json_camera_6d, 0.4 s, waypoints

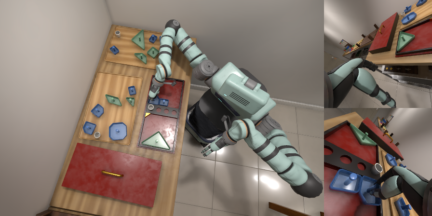R -49 -59 1001, -4 33 94, -63 73 -28, 2, tips 13 29 105, 13 50 106, 5 37 54. L 240 189 816, -3 31 95, 76 -60 23, 81, tips 13 10 103, 18 -89 104, 3 -90 105. Base. Camera 978, 3 -31 -95
{"right": {"position": [-0.049, -0.059, 1.001], "rotation": [0.778, 0.603, -0.180, -0.628, 0.727, -0.278], "gripper": 0.002, "thumb": [0.013, 0.029, 0.105], "index": [0.013, 0.050, 0.106], "middle": [0.005, 0.037, 0.054]}, "left": {"position": [0.240, 0.189, 0.816], "rotation": [-0.644, -0.732, 0.222, 0.765, -0.604, 0.225], "gripper": 0.081, "thumb": [0.013, 0.010, 0.103], "index": [0.018, -0.089, 0.104], "middle": [0.003, -0.090, 0.105]}, "base": [0.000, 0.000, 0.000]}

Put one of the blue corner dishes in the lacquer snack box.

{"right": {"position": [-0.049, -0.059, 1.002], "rotation": [0.778, 0.603, -0.180, -0.628, 0.727, -0.278], "gripper": 0.007, "thumb": [0.013, 0.025, 0.105], "index": [0.012, 0.054, 0.106], "middle": [0.005, 0.037, 0.054]}, "left": {"position": [0.239, 0.189, 0.816], "rotation": [-0.644, -0.733, 0.222, 0.765, -0.604, 0.225], "gripper": 0.081, "thumb": [0.013, 0.010, 0.103], "index": [0.018, -0.089, 0.104], "middle": [0.003, -0.090, 0.105]}, "base": [0.000, 0.000, 0.000]}
